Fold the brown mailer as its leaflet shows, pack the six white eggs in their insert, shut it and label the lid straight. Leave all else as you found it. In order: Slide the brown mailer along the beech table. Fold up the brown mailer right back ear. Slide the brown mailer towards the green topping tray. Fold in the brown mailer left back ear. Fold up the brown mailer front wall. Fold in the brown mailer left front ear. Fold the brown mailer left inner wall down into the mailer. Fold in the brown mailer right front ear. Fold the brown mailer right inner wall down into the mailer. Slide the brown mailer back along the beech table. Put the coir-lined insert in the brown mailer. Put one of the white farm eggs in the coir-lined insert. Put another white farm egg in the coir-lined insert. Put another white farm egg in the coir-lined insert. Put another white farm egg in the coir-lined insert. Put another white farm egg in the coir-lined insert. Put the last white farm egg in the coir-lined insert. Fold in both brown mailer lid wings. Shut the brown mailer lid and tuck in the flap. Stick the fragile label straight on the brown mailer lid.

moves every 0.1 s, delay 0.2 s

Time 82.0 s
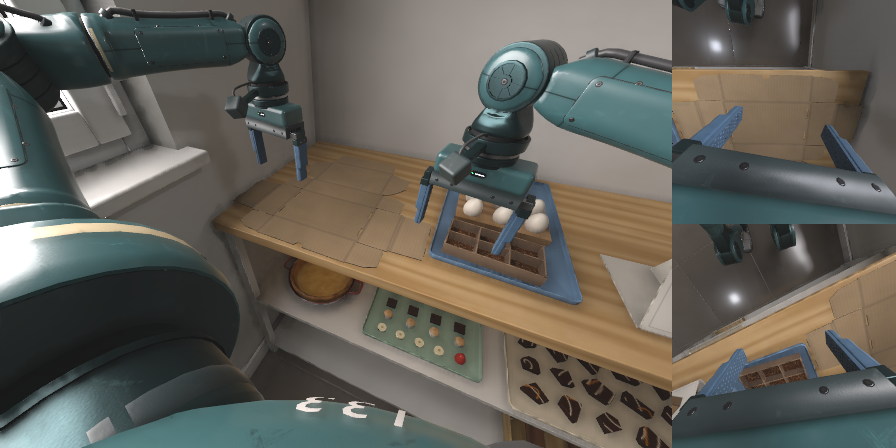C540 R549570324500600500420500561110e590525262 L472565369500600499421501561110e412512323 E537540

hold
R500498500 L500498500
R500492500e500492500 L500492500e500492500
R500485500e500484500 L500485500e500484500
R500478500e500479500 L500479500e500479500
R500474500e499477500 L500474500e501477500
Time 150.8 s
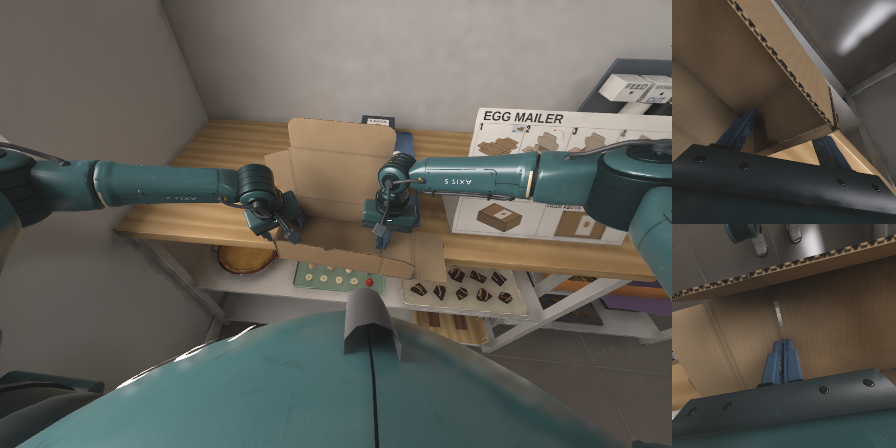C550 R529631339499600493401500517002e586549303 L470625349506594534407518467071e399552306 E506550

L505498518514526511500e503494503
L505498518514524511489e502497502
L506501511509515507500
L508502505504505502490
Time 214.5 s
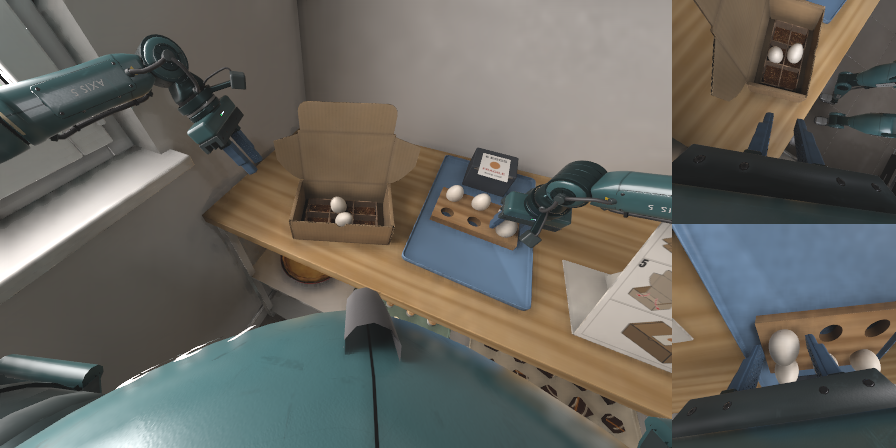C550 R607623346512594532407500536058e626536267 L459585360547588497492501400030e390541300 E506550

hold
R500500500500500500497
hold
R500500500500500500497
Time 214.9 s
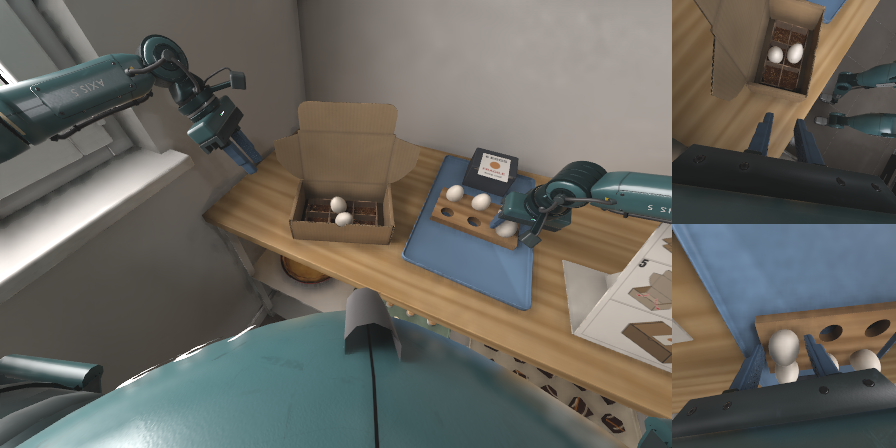C550 R607623346512594532407500536052e626536267 L459585360547588497492501400030e390541300 E506550

hold
R500500500500500500497
hold
R500500500500500500497
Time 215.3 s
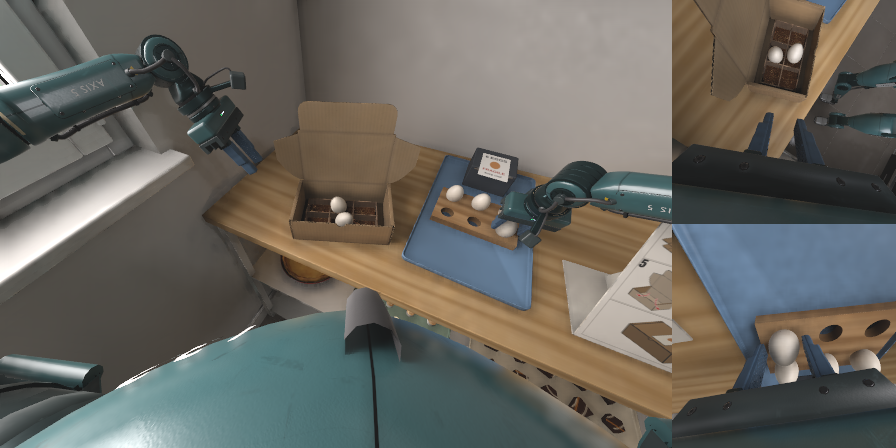C550 R607623346512594532407500536046e626536267 L459585360547588497492501400030e390541300 E506550

hold
R500500500500500500497
hold
R500500500500500500497
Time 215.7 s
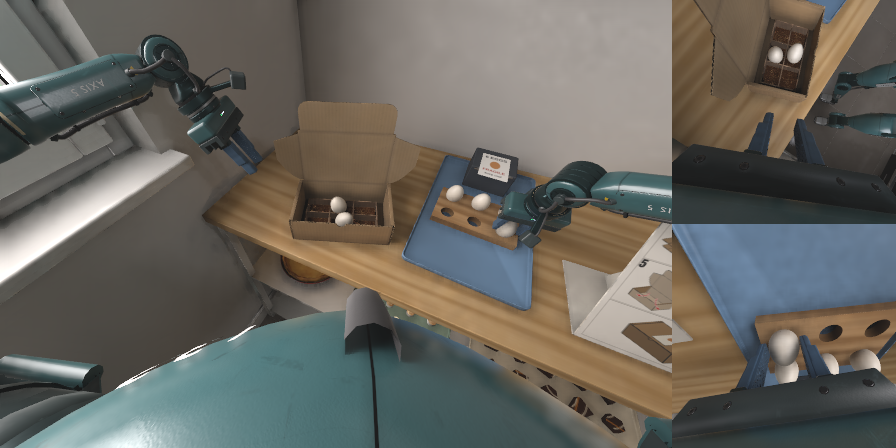C550 R607623346512594532407500536041e626536267 L459585360547588497492501400030e390541300 E506550

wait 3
R499481500
R494462500500499500500
R477458502500496500500
R459465504500494500500
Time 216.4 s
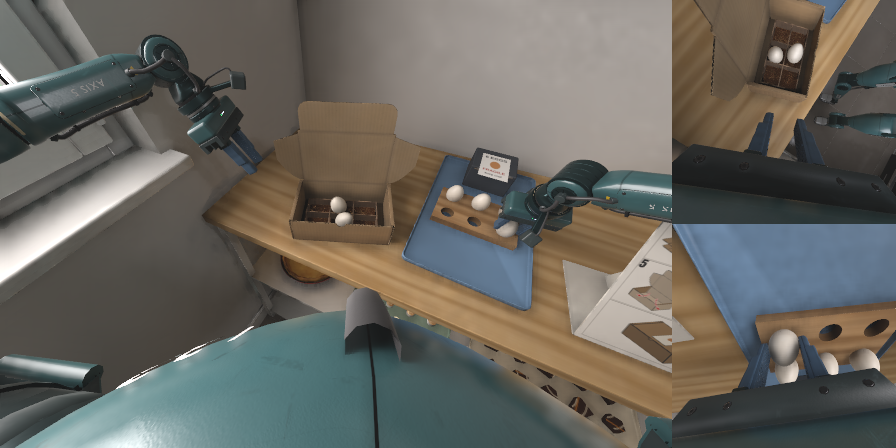C550 R607620346513594532407500536040e626535266 L459585360547588497492501400030e390541299 E506550

R446477507500494500500e485485523
R440486510499494500500
R437493512500495500500
R435498513500496500500
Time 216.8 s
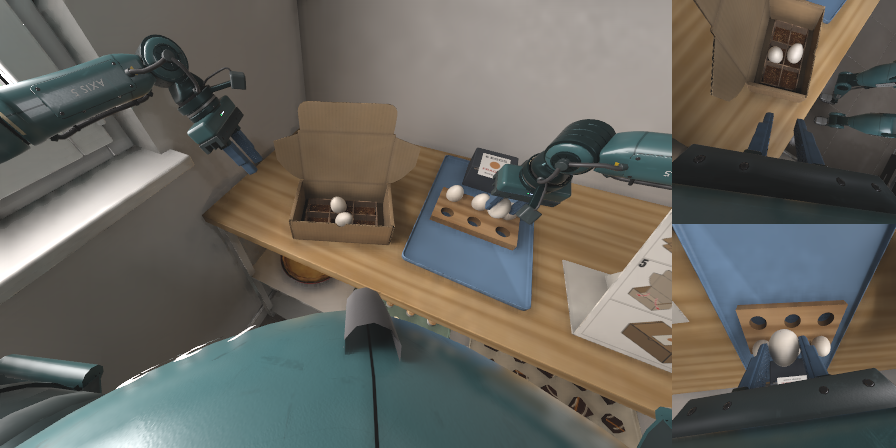C550 R591605348510594533404500529040e624529269 L459585360547588497492501400030e390541300 E506550

R434499513500496500500
R434499513500496500500e459496537
R435500513500497500500e456497534
R435499514500497501500e453500531
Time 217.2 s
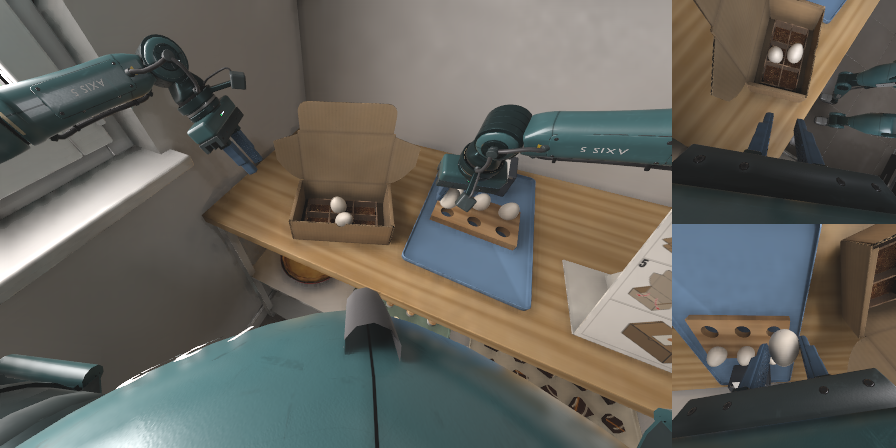C550 R563603353508594534403501522040e610527286 L459585360546589497492501400030e390541300 E506550

R435499513500496501500
R435499513500496500500
R436498513501496500500
R435499513501496500500
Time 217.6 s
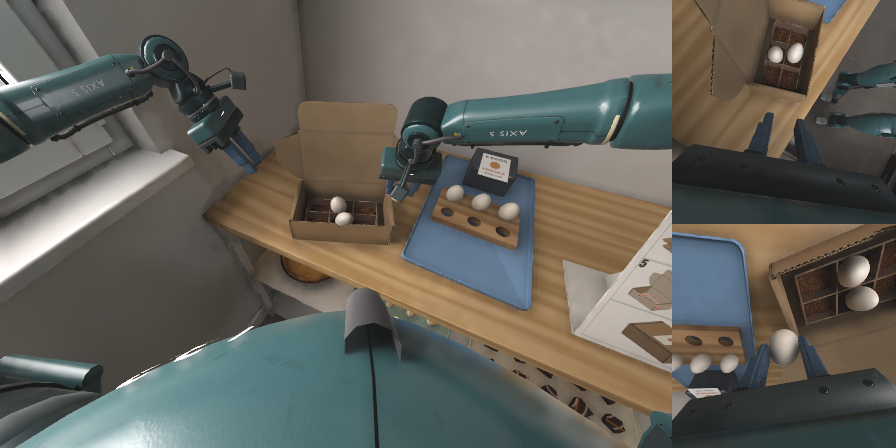C550 R535603359506594533402500517040e590527300 L459585360546589497492501400030e391541300 E506550

R436499513500496500500
R437502513500496501500
R448514511
R461528507501498500500
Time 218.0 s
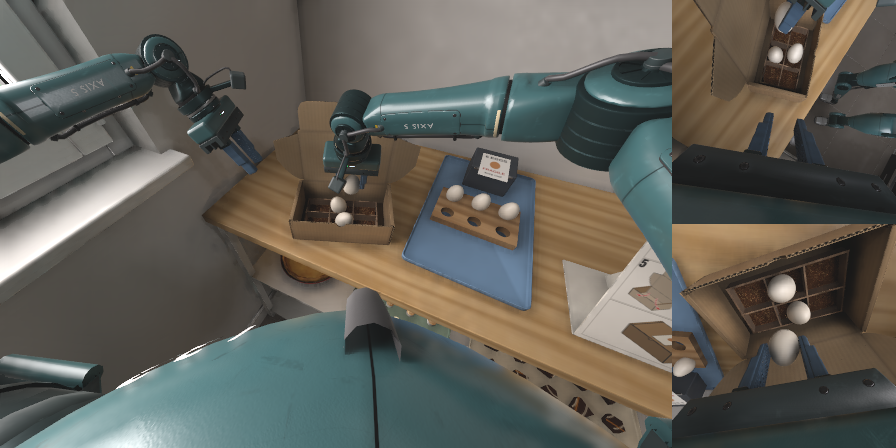C550 R507603365505594534401501512040e565531307 L459585360546589497492501400030e390541300 E506550

R479537504
R493540502
R501534502
R502525501
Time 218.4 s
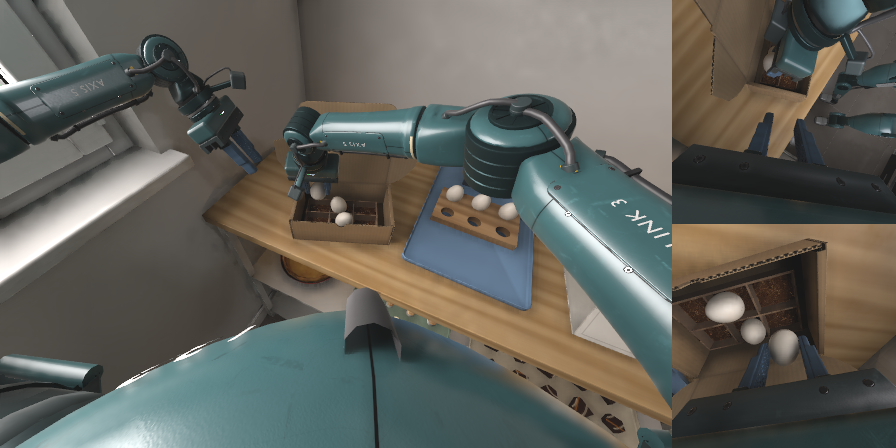C550 R489613368504594534400501509040e545541307 L459585360546588497492501400030e391541300 E506550

R501512501
R501504500
hold
hold
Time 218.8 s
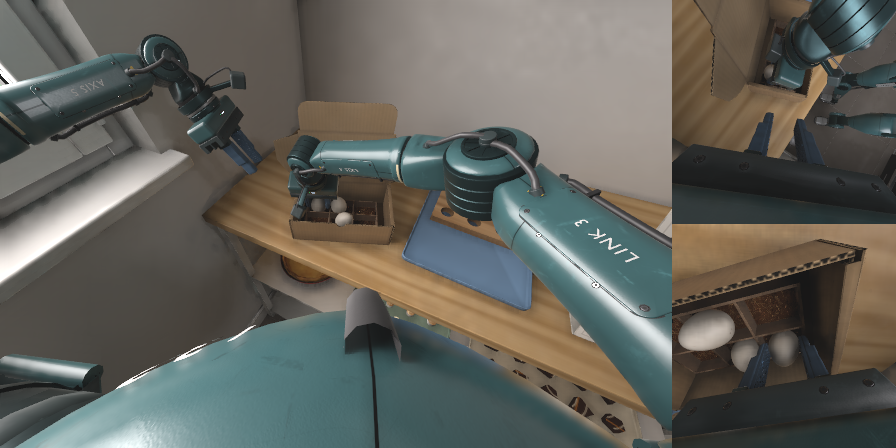C550 R489624369504594534400501509040e543548306 L459585360547588497492501400030e391541300 E506550

R501501500500500500510
hold
hold
hold
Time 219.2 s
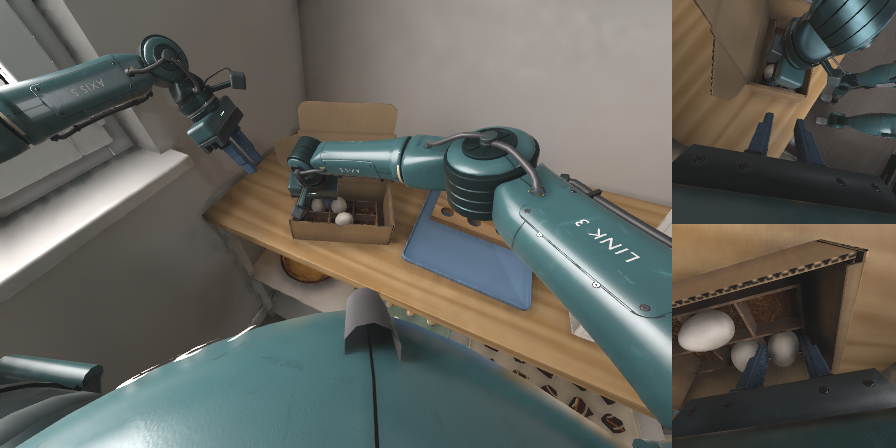C550 R489624369503594535400500509049e543548307 L459585360547588497492501400030e391541300 E506550

R502490500500501500500
R505470500500502500500
R517459499500503500508
R534463497499505500500
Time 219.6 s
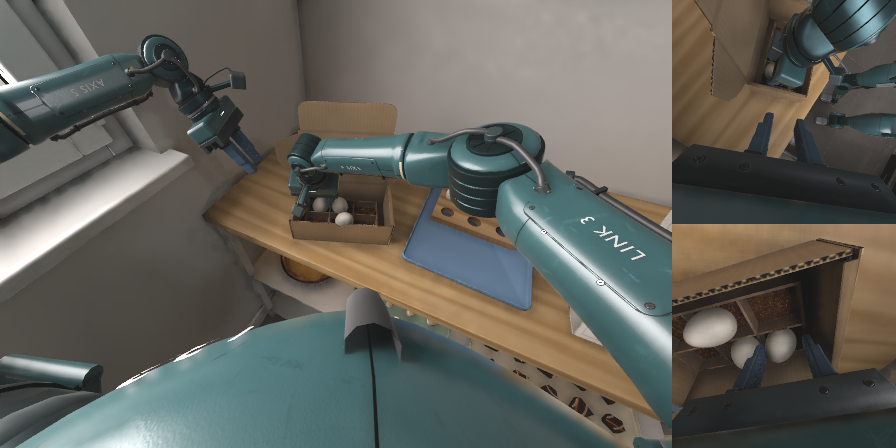C550 R490621368504594535400500510050e544546307 L459585360547588497492501400030e391541299 E506550

R549476497499506500500
R560488497500506500500
R566496496500505500500e556485493
R567499496499504500500
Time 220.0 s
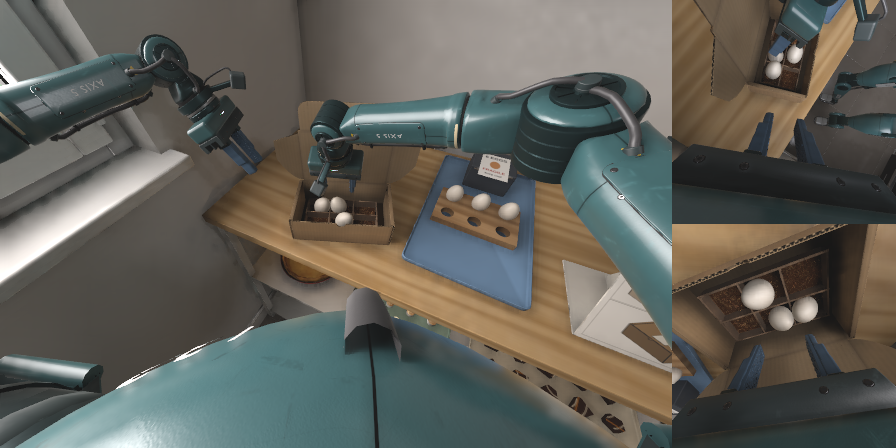C550 R506607367506594534401500517058e559535308 L459585360547588497492501400030e391541300 E506550

R566499496499504500500
R566499496500504500500
R566499496500504499500
R566499496500505499500
